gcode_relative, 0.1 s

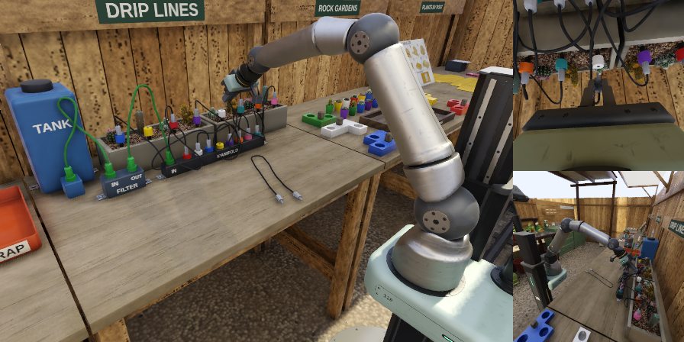R 46 -742 182, 0 -74 -67, 100 -1 0, 12. Camera 695 148 495, -58 -66 -48, -75 66 2

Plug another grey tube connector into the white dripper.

G91 G1 X0.2 Y-7.3 Z-4.1 A-0.2 B0.0 C0.0 S0.2
